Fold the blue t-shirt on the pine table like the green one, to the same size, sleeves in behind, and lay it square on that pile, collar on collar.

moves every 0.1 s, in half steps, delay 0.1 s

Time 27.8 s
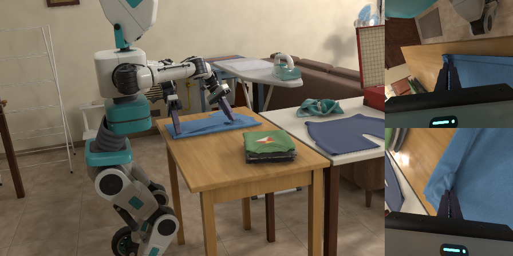C518 R538635692541582459441557557006e498559648 L471635658516574435483567572006e457576777

R505494495500500500505 L502496494502500501505
R505496495 L502496494
R503498497
L501498498
hold
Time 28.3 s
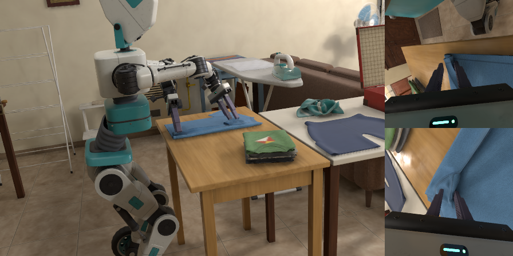C518 R539634691541582460441557557032e498558647 L472634657516574435483567573032e458575775

hold
hold
R501500496505500504503 L501500496510500503503
R500500494512500508505 L502502492521500506505
R500502492514500510500 L503502490525500507500
R498502493513498512503 L502502494526500505508e547460444
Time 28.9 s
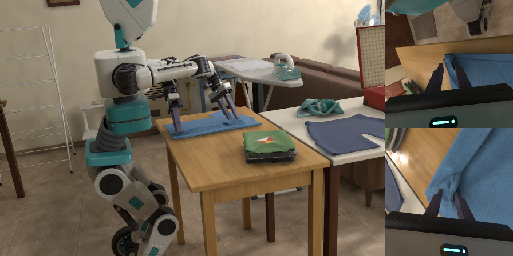C518 R539634689537586465438550560037e501557641 L472634655513583445481556580037e466571768

R497502497513498512500e515490469 L501502498526500505500
R497500497513500512500 L501502498525500507500
R499500498515500513500 L501502498525500507500
R498504499517500515500 L499504502526500505500
R496504499519500516500 L499504504526500505500
